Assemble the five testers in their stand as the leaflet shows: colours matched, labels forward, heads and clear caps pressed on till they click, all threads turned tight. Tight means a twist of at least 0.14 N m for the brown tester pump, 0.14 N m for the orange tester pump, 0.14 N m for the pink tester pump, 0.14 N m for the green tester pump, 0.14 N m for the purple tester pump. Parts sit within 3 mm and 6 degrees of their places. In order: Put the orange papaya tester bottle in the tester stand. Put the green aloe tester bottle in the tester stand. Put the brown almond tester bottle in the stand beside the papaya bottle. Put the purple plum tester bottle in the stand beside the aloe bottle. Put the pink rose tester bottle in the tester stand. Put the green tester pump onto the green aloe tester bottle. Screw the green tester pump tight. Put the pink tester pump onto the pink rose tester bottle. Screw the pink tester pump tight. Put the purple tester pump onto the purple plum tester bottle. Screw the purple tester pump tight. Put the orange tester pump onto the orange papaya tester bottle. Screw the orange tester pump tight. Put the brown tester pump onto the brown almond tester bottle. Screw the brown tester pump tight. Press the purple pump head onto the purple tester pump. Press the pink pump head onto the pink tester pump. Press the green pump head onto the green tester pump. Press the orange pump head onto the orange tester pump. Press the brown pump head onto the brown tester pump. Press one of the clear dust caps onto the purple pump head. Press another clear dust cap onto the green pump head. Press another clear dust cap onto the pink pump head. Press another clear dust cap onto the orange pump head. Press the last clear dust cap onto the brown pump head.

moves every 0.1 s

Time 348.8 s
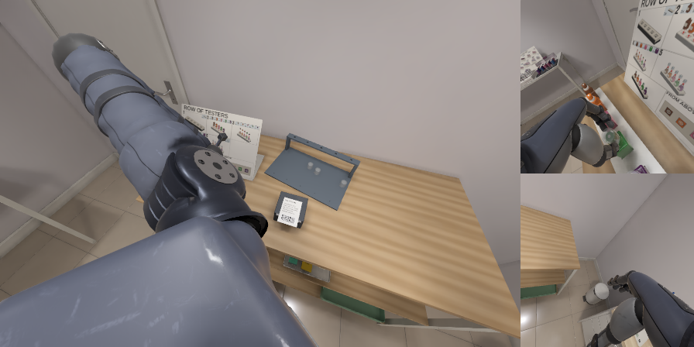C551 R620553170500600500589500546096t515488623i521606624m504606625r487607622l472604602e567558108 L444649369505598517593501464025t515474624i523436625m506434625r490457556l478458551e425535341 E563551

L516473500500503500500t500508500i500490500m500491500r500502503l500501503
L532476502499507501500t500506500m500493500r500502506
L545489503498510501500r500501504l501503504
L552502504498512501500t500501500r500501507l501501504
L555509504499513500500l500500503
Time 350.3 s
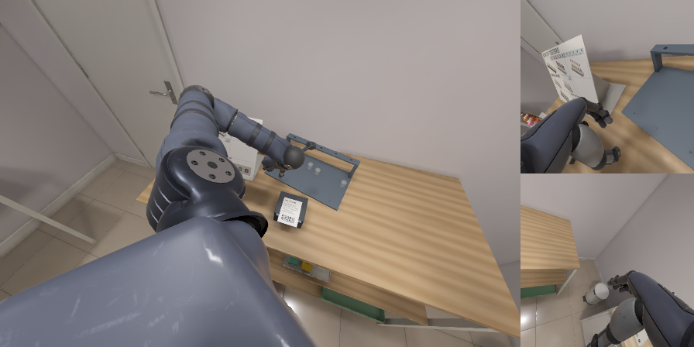C551 R620553170500600500589500546096t515488623i521606624m504606625r487607622l472604602e567558109 L522651374507600505555501417040t515481624i523426625m506426625r490460566l478461559e460567363 E563551

L553509503499512501500
L553509503499512501500
L554509503499512501500
L554508503500513501500
L554508503500513501500
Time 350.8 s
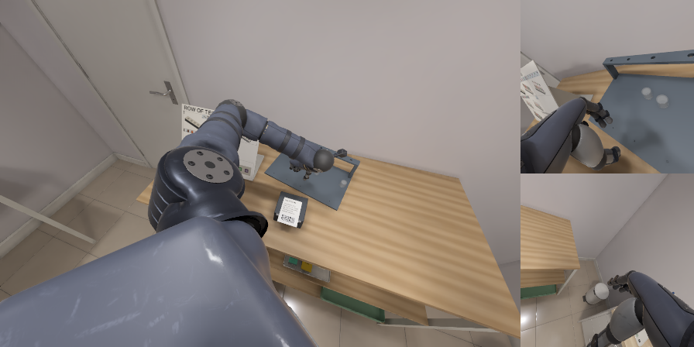C551 R620553170500600500589500546096t515488623i521606624m504606625r487607622l472604602e567558109 L551655376505600502535500406040t515481624i523426625m506426625r490460566l478461559e481577364 E563551

L553508502500512501500
L554508503500512501500
L554509503500512501500m500500501
L554509503500512501500
L553509503500512501500
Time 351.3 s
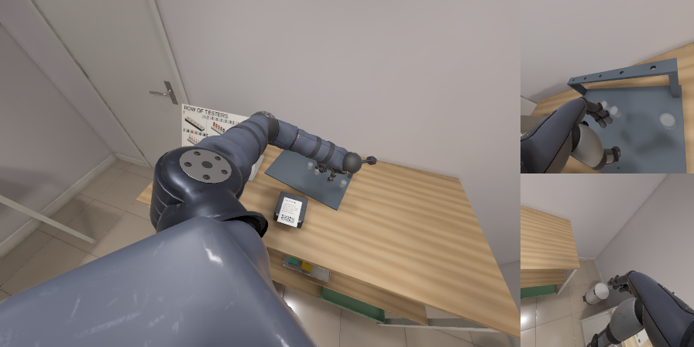C551 R620553170500600500589500546096t515488623i521606624m504606625r487607622l472604602e567558109 L579660377502600500513500401041t515481624i523426625m506426626r490460566l478461559e504583358 E563551

L553508503500513501500
L553509503500513501500
L549510502500511501500
L533515502500507501500
L516518501501504500500
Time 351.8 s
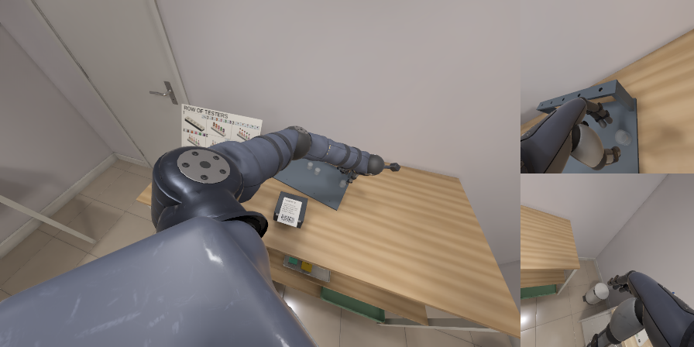C551 R620553170500600500589500546096t515488623i521606624m504606625r487607622l472604602e566558109 L602666378499600499495499400041t515481624i523426625m506426626r490460566l478461559e525586346 E563551

L504514501
hold
hold
hold
L500508500
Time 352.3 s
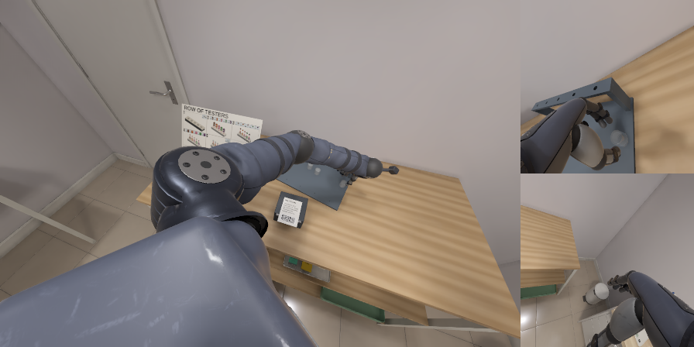C551 R620553170500600500589500546096t515488623i521606624m504606625r487607622l472604602e567558109 L603669379500600500494500400041t515481624i523426625m506426626r490460566l478461559e528588344 E563551

L500516500
L499519500
L499517500
L499510500
hold
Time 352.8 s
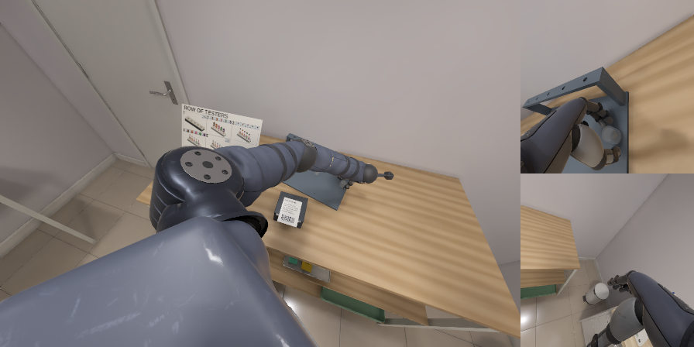C551 R620553170500600500589500546096t515488623i521606624m504606625r487607622l472604602e567558109 L603677379500600500494500400041t515481624i523426625m506426626r490460566l478461559e530592340 E563551

hold
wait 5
Lt500494500i500504500m500506500
hold
Li500504500m500506500
Lt500495500i500504500m500506500
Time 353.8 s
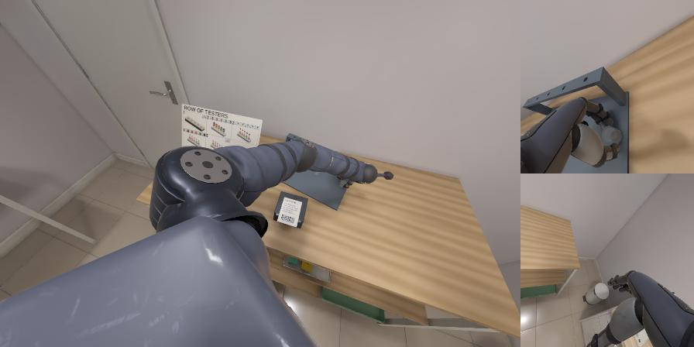C551 R620553170500600500589500546096t515488623i521606624m504606625r487607622l472604602e567558109 L603677379500600500494500400030t515476624i523430625m506432626r490460566l478461559e530592340 E563551

Lt500496500i500504500m500506500
Lt500496500i500504500m500506499
Lt500495500i500504500m500506499
Lt500500499i500504500m500501499
Li500505500
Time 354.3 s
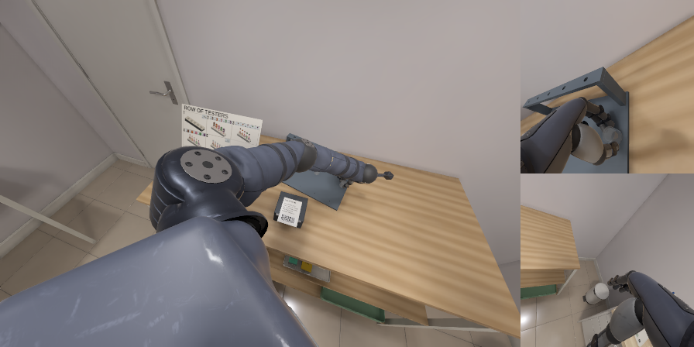C551 R620553170500600500589500546096t515488623i521606624m504606625r487607622l472604602e567558109 L603676379500600500494500400022t515473625i524435625m506437626r490460566l478461559e530592340 E563551

Lt500495499i500501500m500503499
Lt501486497i500503499m500506498r500499498l501500499
Lt501485497m500506498r500500497l501499497
L499494500t501485496i499505498m499507497
L497483500t501485496i499507498m499508497r500500497
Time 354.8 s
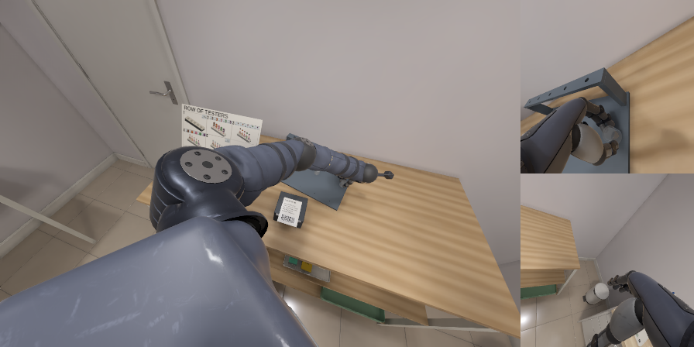C551 R620553170500600500589500546096t515488623i521606624m504606625r487607622l472604602e566558109 L602675379500600500494500400020t516471624i524436625m506437625r490460563l479460556e529592340 E563551

L486477500500498500500r500500497l500500498
L468479499500494500500l500500498
L453483499500492500500t501484496m500509497r500500497l500500498
L446486499499491500500t501482495i498508498m500510496l500499498
L445488499499491500500t501480493i498509497m500511495r500499497l500499498
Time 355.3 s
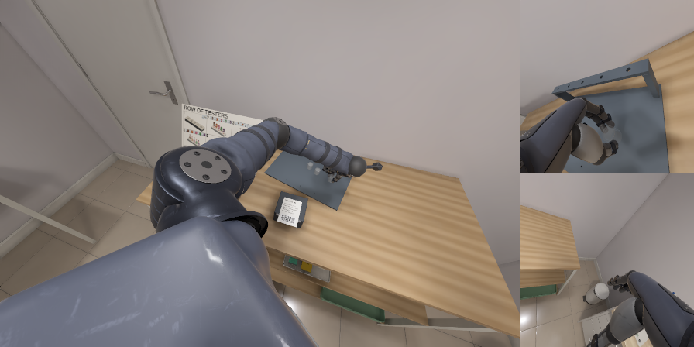C551 R620553170500600500589500546096t515488623i521606624m504606625r487607622l472604602e567558109 L582665378501600500506500400019t516471624i524436625m506437626r490460559l478459554e512585355 E563551

L446488498500491500500t501480494l500499498
L447487498500491501500r500499498l500499498
L447488498499490501500
L446488498499490501500
L446488499500491500500r499499499
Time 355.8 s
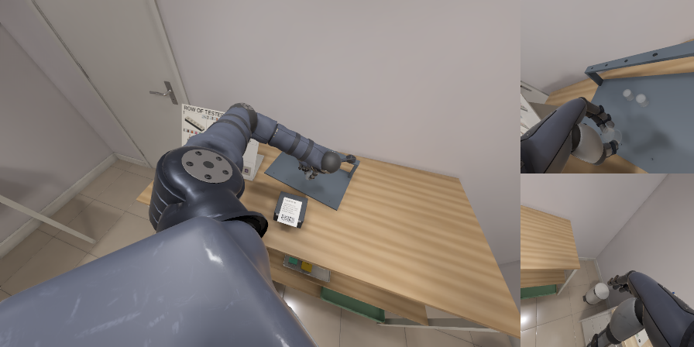C551 R620553170500600500589500546096t515488623i521606624m504606625r487607622l472604602e567558109 L554658377500600501523501403019t515471624i524436625m507438625r490459557l478458551e488579363 E563551

L446488499500491500500
L446488498499490501500
L447487498499490501500
L447487498500491500500
L447488499500491500500
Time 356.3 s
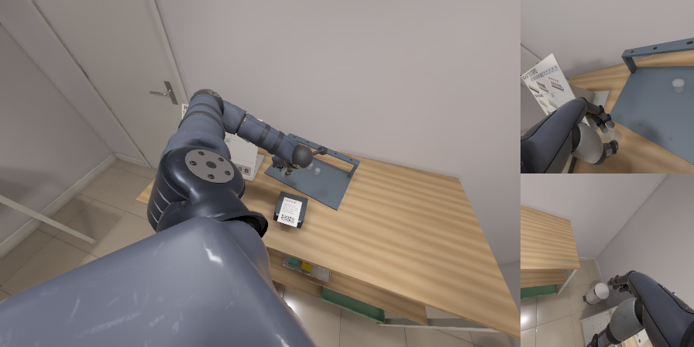C551 R620553170500600500589500546096t515488623i521606624m504606625r487607622l472604602e567558109 L526651376501600501539501408019t515471624i524436625m507438625r490458556l478458551e466570364 E563551

L447488499500491501500
L447488498500491501500
L447488498500491500500t501486496i499506498m499508497r500499499
L447488498499491500500
L447487498499491500500
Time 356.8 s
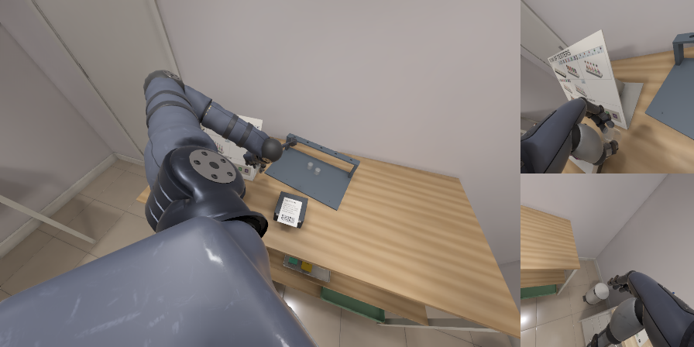C551 R620553170500600500589500546096t515488623i521606624m504606625r487607622l472604602e567558109 L500645375500600501552501415020t515471624i524436625m506438625r490457556l478458551e445556358 E563551

L447487499500491501500
L447487499500490501500e465472476
L447488498500490500500
L447488498500491500500
L446487498500491501500
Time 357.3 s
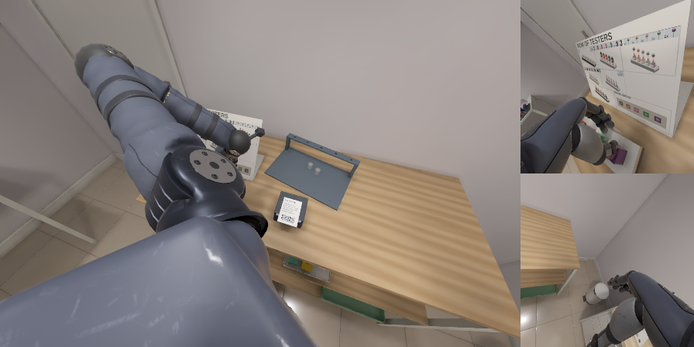C551 R620553170500600500589500546096t515488623i521606624m504606625r487607622l472604602e567558109 L469638374500600501567501426020t515471624i524436625m506438625r490457556l478458551e427540345 E563551

L447487498500491501500e475472467
L447487498500491500500
L447488499500491500500
L447488499500491501500
L447490499500491500500e489480469
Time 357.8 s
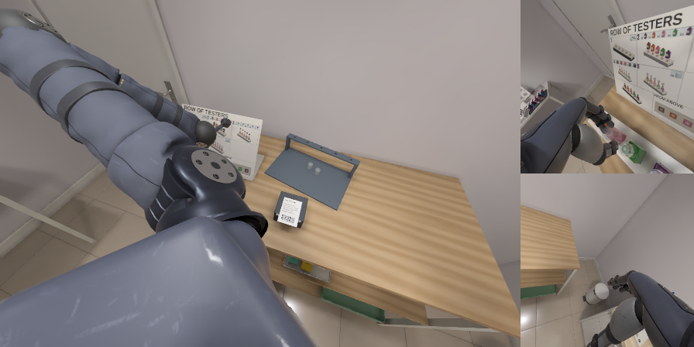C551 R620553170500600500589500546096t515488623i521606624m504606625r487607622l472604602e567558109 L441631373499600501579502438020t515471624i524436625m506438625r490457556l478458551e417526327 E563551

L452501498500491500500e490491478
L461519499500493500500e494506495
L475530500500496501500t500485496m500509496
L490531501
L499521501t500483495i499508498m500510496
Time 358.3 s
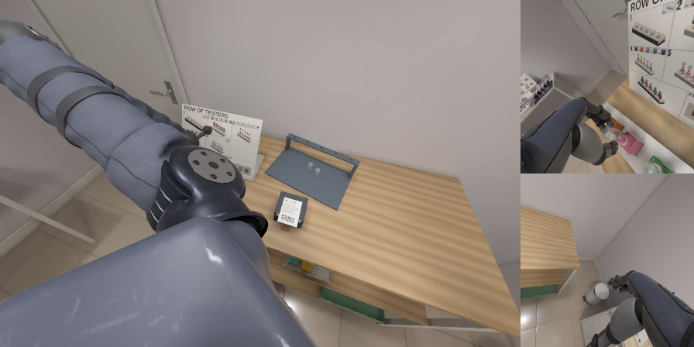C551 R620553170500600500589500546096t515488623i521606624m504606625r487607622l472604602e567558109 L426643372499600501584501445020t515471624i524436625m506438625r490457556l478458551e415528325 E563551

L501509500t500485496i499507499m500509497
Lt500486496i499506499m500508497
Lt501486496i499506498
hold
hold
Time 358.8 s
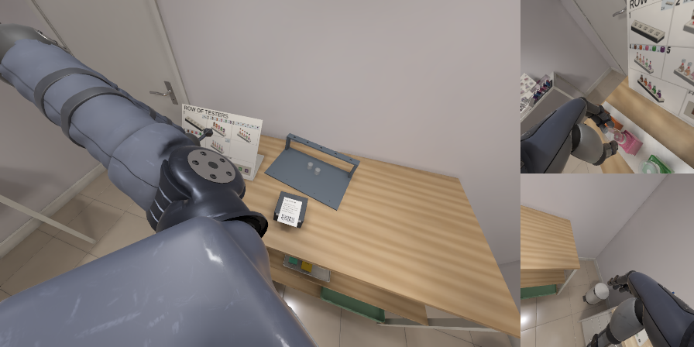C551 R620553170500600500589500546096t515488623i521606624m504606625r487607622l472604602e567558109 L426643372499600501584502445020t515471624i524436625m506438625r490457556l478458551e415530328 E563551

L499504501501500500500
L499507501
L499510500
L500511500
L500510500
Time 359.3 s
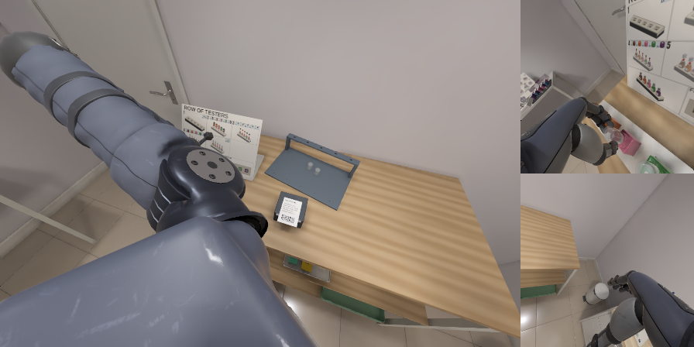C551 R620553170500600500589500546096t515488623i521606624m504606625r487607622l472604602e567558109 L426648372499600502584502445020t515471624i524436625m506438625r490457556l478458551e416532330 E563551

L500509500
L500508500
L500507500
L500506500
L500507500t501485496m500509496e500507502
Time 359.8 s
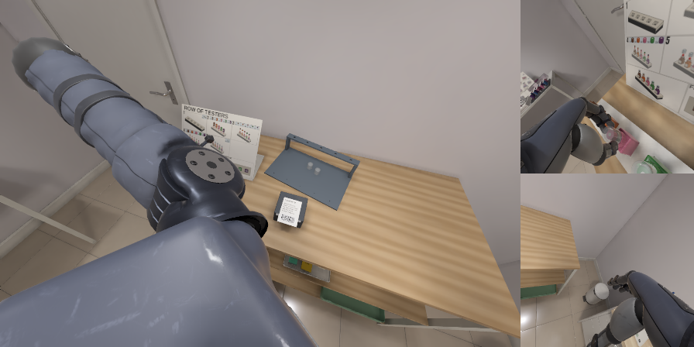C551 R620554170500600500589500546096t515488623i521606624m504606625r487607622l472604602e566558109 L426651373499600503584503446019t515472624i524437625m506438625r490457556l478458551e417535332 E563551

L500508500t501482495i499507498m500510496
Lt502480494i498508498
L500503501m499511496
L500499501
L500497501
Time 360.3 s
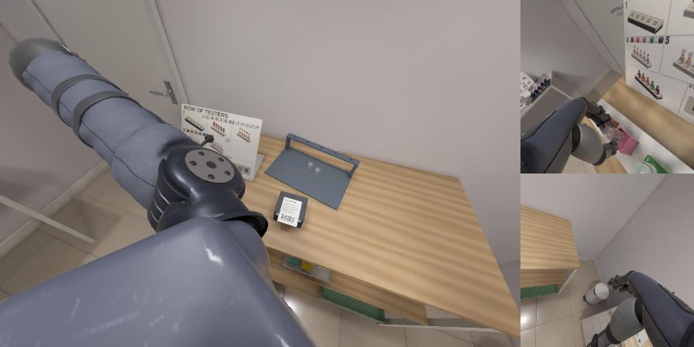C551 R620553170500600500589500546096t515488623i521606624m504606625r487607622l472604602e567558109 L426650372499600502584502445019t515471624i523436625m506438625r490457556l478458551e416535331 E563551

L500495500
Lt501486496i499506498m500508496
Lt500486496
hold
hold
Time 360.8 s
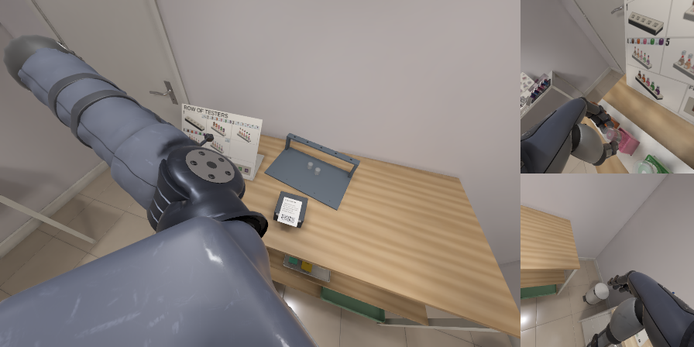C551 R620553170500600500589500546096t515488623i521606624m504606625r487607622l472604602e567558109 L426649372499600502584502445020t515472624i523436625m506438625r490457556l478458551e416534331 E563551

hold
L500503500
L500505500
hold
hold
hold
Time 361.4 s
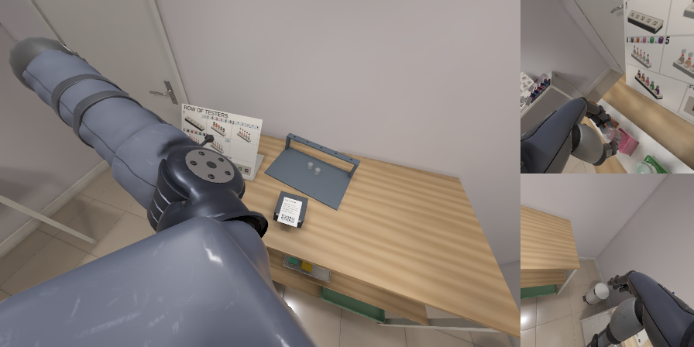C551 R620553170500600500589500546096t515488623i521606624m504606625r487607622l472604602e567558109 L426650372499600502584502445020t515472624i523436625m506438625r490457556l478458551e417534331 E563551

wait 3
L500501499
hold
hold
Lt499484495i499507498m500509496
Lt500482495i499508498m500510496
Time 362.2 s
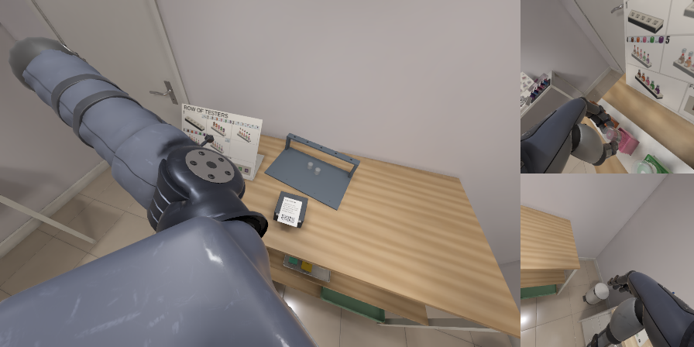C551 R620553170500600500589500546096t515488623i521606624m504606625r487607622l472604602e567558109 L426650372499600502584502445020t515472624i523436625m506438625r490457556l478458551e417534331 E563551

Lt500485496i499506498m500508497
Lt500495499i500502499m500503499
L500500500t500501500i500499500m500499500
Lt500502500i500498500m500498500
L500497500t500503500i500497500m500497500
L500488500t500504500i500496500m500496500
L503477501t500508500i500491500m500490500r500500503l501502503
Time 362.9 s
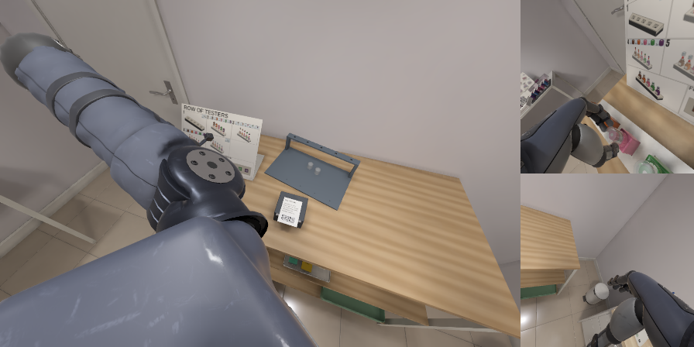C551 R620553170500600500589500546096t515488623i521606624m504606625r487607622l472604602e567558109 L426647372499600502584502445028t515476624i523432625m506434625r490457556l478458551e416533330 E563551

L517473503501504500500t500506500r500501504l500501503e496487488
L532477505501509499500i500496500r500502507l501502505e498493494
L545490508501513498500r500501504l500501503e504503508
L551503510501514498500r500499504l500500502e510513520
L554510510501515498500r500500502l500500502e514519526
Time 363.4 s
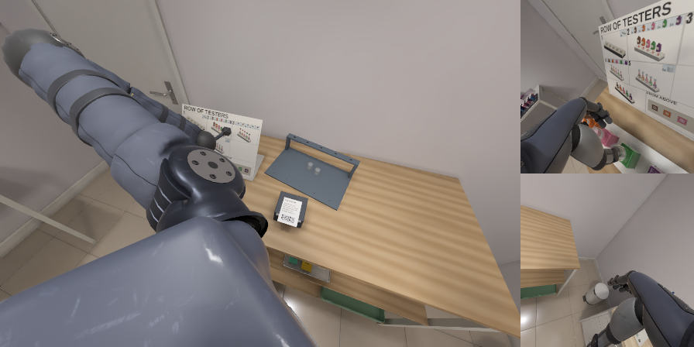C551 R620553170500600500589500546096t515488623i521606624m504606625r487607622l472604602e567558109 L447641376502600504572502430040t515481624i523426625m506426625r490458563l478460556e417532331 E563551

L553511510502515498500r500500502e515521526
L553510509502515498500e517522526
L553509509501515498500r500500502l501500501e518522525
L553509509501515498500r500501501l501500501e520522524
L553510509501514498500r500501501
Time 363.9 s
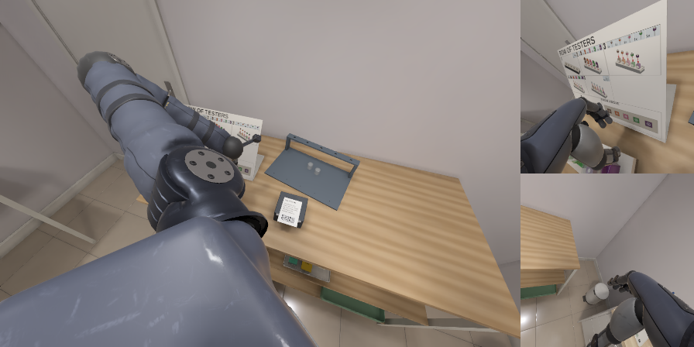C551 R620553170500600500589500546096t515488623i521606624m504606625r487607622l472604602e567558109 L475647381506600505550502413040t515481624i523426625m506426625r490459565l479460559e426543345 E563551

L553510510501514498500r500501501l500501501
L553510510501515498500
L553510510501515498500
L553509509500515497500
L553509509500515497500
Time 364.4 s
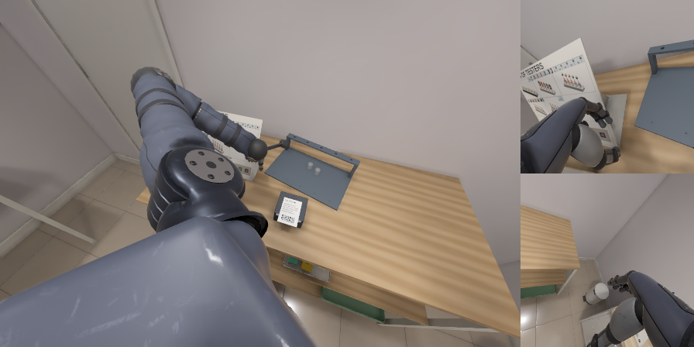C551 R620553170500600500589500546096t515488623i521606624m504606625r487607622l472604602e567558109 L504652386511599503525501403040t515481624i523426625m506426625r490460566l478461559e440554356 E563551

L552509510500515498500
L553509510501514498500
L553509510501514497500
L553510509500515497500
L553509510500515498500e533513509
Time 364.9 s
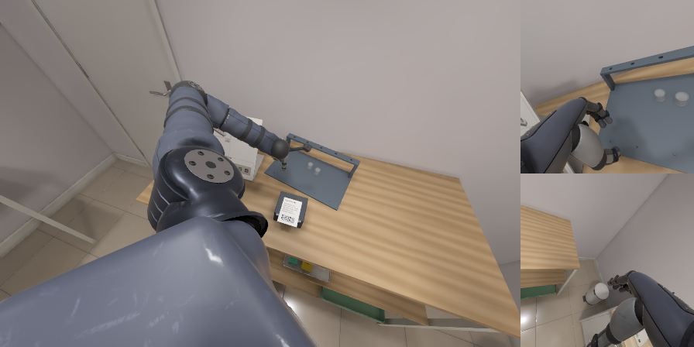C551 R620553170500600500589500546096t515488623i521606624m504606625r487607622l472604602e567558109 L529657391515599501501500400040t515481624i523426625m506426625r490460566l478461559e455564362 E563551

L552509510500515498500e536512508
L553508510500515498500e533514505
L552510509499514498500e534515503
L552510509499514497500e537514502
L552509510500514497500
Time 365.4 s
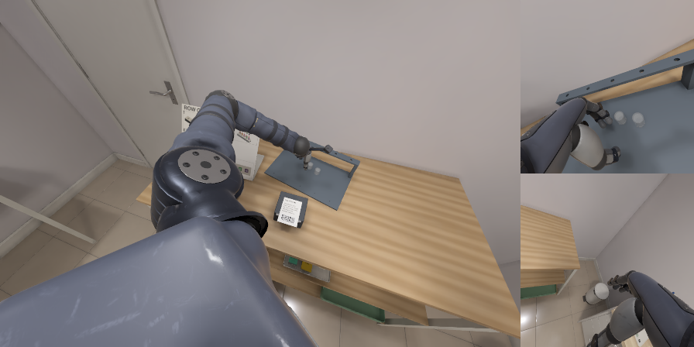C551 R620553170500600500589500546096t515488623i521606624m504606625r487607622l472604602e567558109 L558662396518598495474499404040t515481624i523426625m506426625r490460566l478461559e475571365 E563551

L549511509500514498500
L535515506500509499500
L518518502500504499500
L505513500
hold
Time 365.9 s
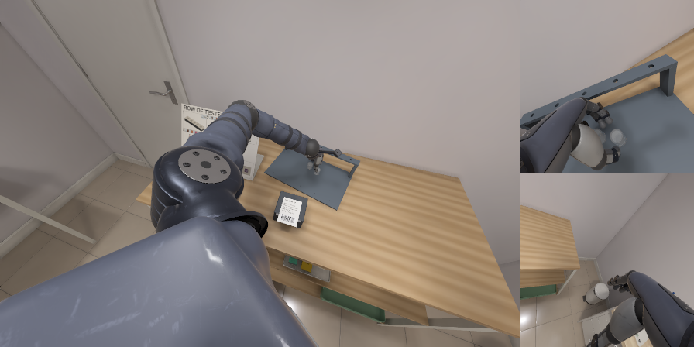C551 R620553170500600500589500546096t515488623i521606624m504606625r487607622l472604602e567558109 L573669398519598491460500408040t515481624i523426625m506426625r490460566l478461559e489577363 E563551

hold
L499500500500500500500
hold
hold
hold
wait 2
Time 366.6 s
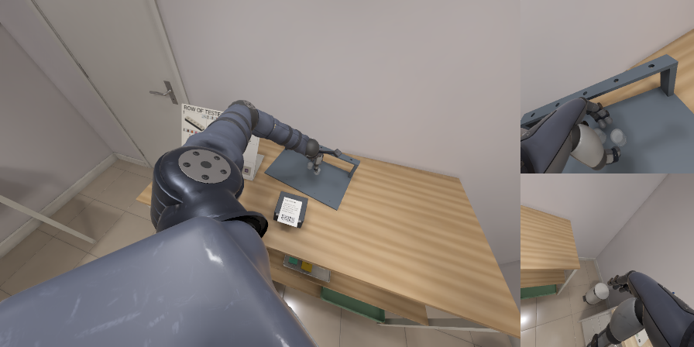C551 R620553170500600500589500546096t515488623i521606624m504606625r487607622l472604602e567558109 L573669399519598492460500408040t515481624i523426625m506426625r490460566l478461559e489577363 E563551

L500499500
hold
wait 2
L501507500
L503515499
L504519498
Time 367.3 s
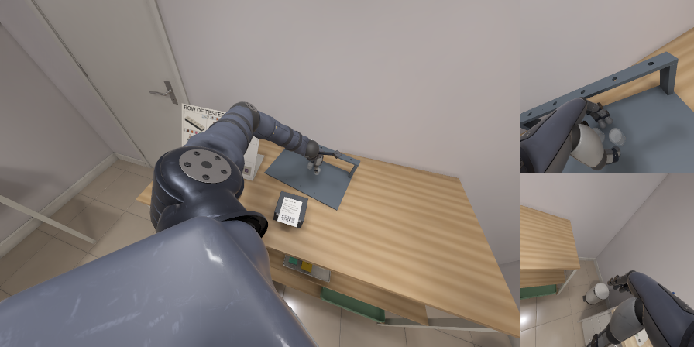C551 R620553170500600500589500546096t515488623i521606624m504606625r487607622l472604602e567558109 L574672398519598491460500408040t515481624i523426625m506426625r490460566l478461559e491579363 E563551

L504516499
L502510499
hold
hold
hold
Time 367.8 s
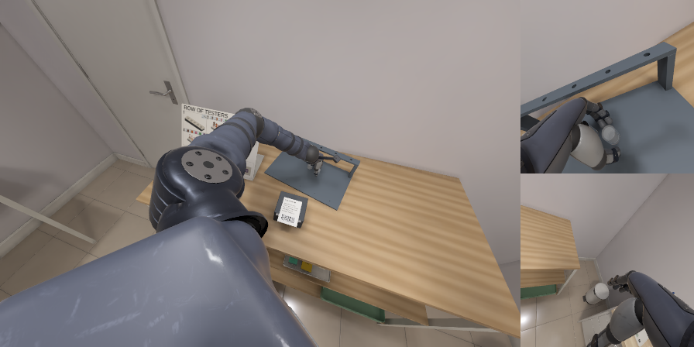C551 R620553170500600500589500546096t515488623i521606624m504606625r487607622l472604602e567558109 L575676398519598492460500408040t515481624i523426625m506426625r490460566l478461559e493582361 E563551

Lt500495500i501503500m500504500
Li501504500m500505500
Lt500495500
Lt500495500i500504500m500505500
Lt500496500i500504500m500505500
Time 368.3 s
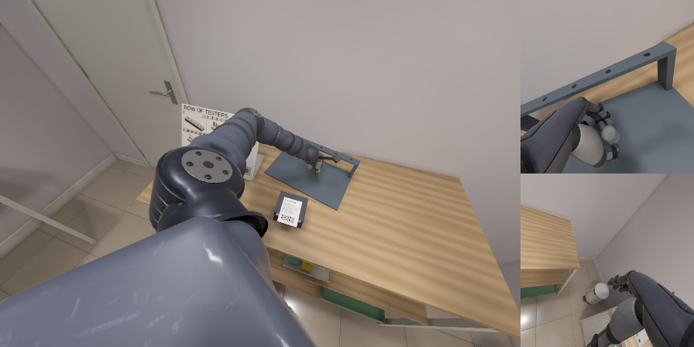C551 R620553170500600500589500546096t515488623i521606624m504606625r487607622l472604602e567558109 L575676398519598492460500408030t515475624i524430625m506431625r490460566l478461559e493582361 E563551

Lt500496500
Lt500495500i500504500m500505500
Li500504500m500505500
Lt499500500m501500500
Lt500494499i499501500m500502499r500500499
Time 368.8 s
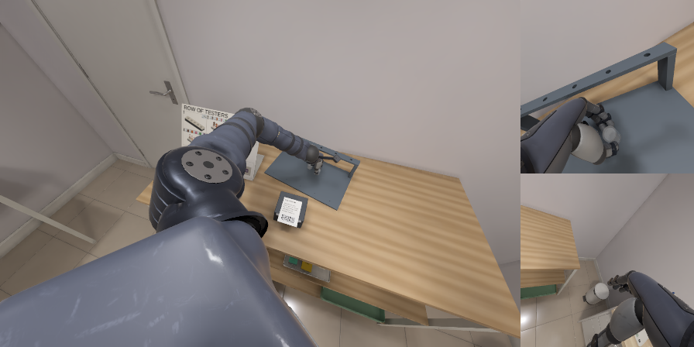C551 R620553170500600500589500546096t515488623i521606624m504606625r487607622l472604602e567558109 L575676398519598492460500408023t515473625i524435625m506436626r490460566l478461559e493582361 E563551

Lt501486496i499504499m500505498r500500497l501499498
Lt502479493i498507498m499509496
L499498501t502479493i499509497m500510496r500500497l501499497
L496489501i498511497m500511496r500500497
L489479501500498500500r500500497l500500498
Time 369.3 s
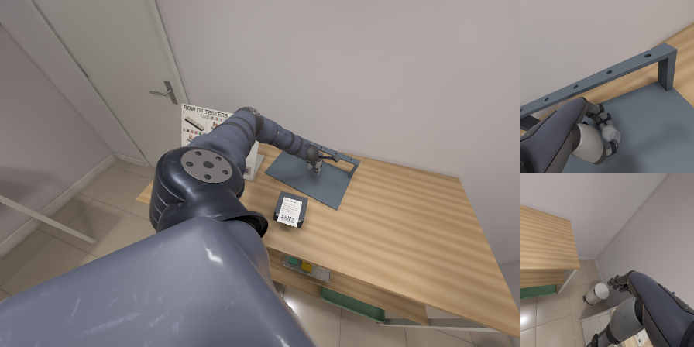C551 R620553170500600500589500546096t515488623i521606624m504606625r487607622l472604602e567558109 L574674398519598492460500408020t516470624i524435625m506436625r490460563l479460556e492581362 E563551

L472477498500493500500t501481494r500500497l500500498
L455482495500489500500r500500497l500500498
L446486493500487500500
L444488492500486500500r500499497l500499498
L444488492500485500500
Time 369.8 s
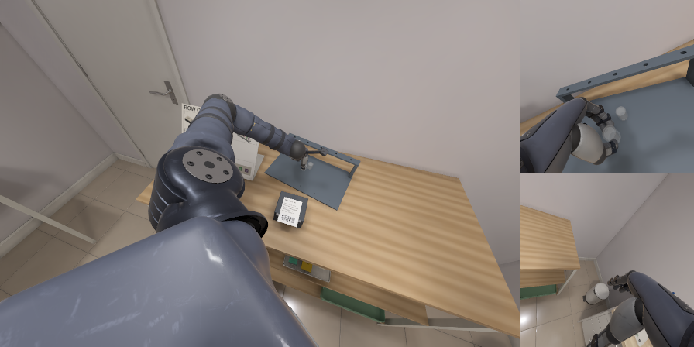C551 R620553170500600500589500546096t515488623i521606624m504606625r487607622l472604602e567558109 L552665396520598496479501402020t516470624i524435625m506436625r490460559l479460554e471572364 E563551

L444489492500485500500
L444489491499485500500r500499499l500499498
L444489491499485500500
L444489492500485500500
L444489492500486500500t500481494r499499499
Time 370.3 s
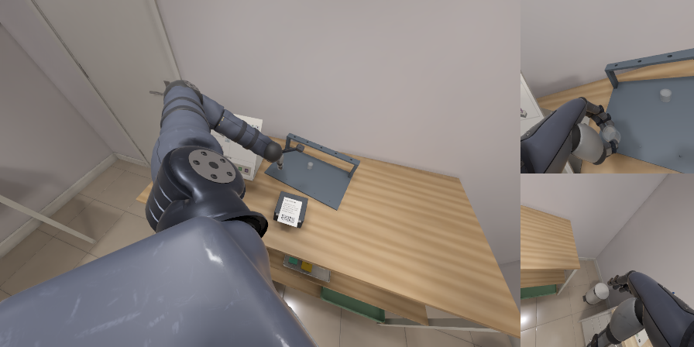C551 R620553170500600500589500546096t515488623i521606624m504606625r487607622l472604602e567558109 L525659392521598501504501400020t516470624i524435625m506436625r490459557l478458551e451562361 E563551

L444489492499486500500
L445489493499485500500
L445489492500485501500
L445488492500486501500e472477482
L445488492500486500500
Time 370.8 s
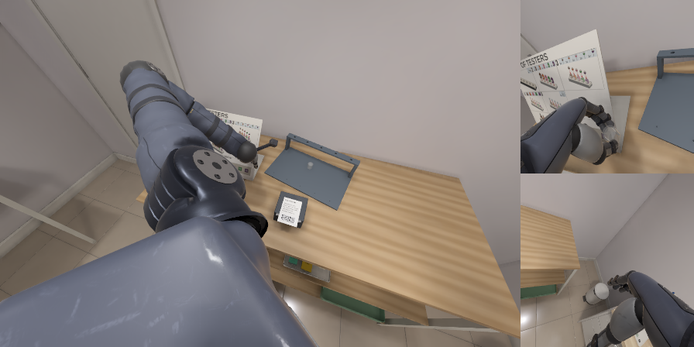C551 R620553170500600500589500546096t515488623i521606624m504606625r487607622l472604602e567558109 L493652387520598508532501405020t516470624i523435625m506436625r490458556l478458551e435549353 E563551

L445488492500485500500
L444489492500485500500
L445489492500485500500
L445489492500486500500e479477474
L445488492499486500500e480478472
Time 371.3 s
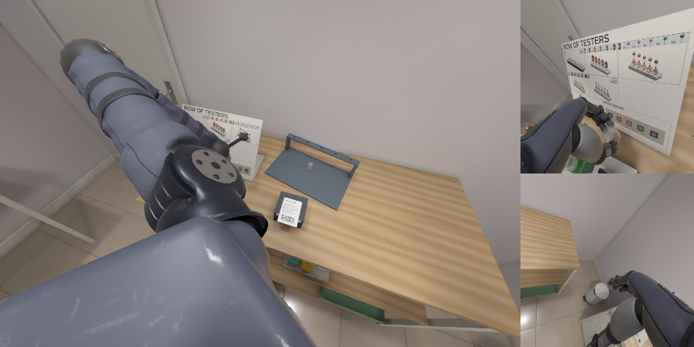C551 R620553170500600500589500546096t515488623i521606624m504606625r487607622l472604602e567558109 L463646383518598513557501418020t516470624i523435625m506436625r490458556l478458551e424536340 E563551

L445488492500485500500e483479473
L445488492500485501500e487479475
L445488493500486501500e489480475
L445488493500486501500e491481475
L445488493500485500500e493482477
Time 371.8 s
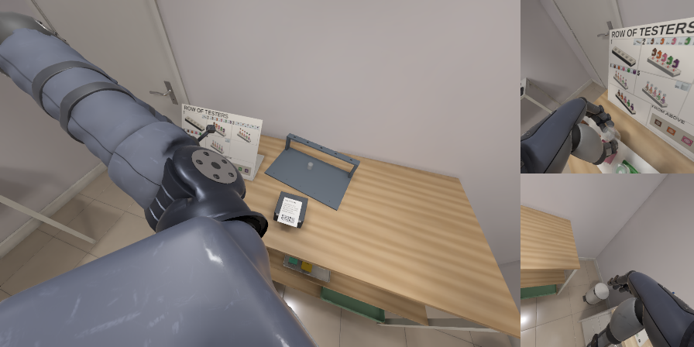C551 R620553170500600500589500546096t515488623i521606624m504606625r487607622l472604602e567558109 L434640379513598517576501436020t516470624i523435625m506436625r490458556l478458551e417526326 E563551

L445489492500485500500e495484480
L446495492500486500500e496491485
L452504493500487500500e496500492
L470514496500492501500e495510500
L489521499
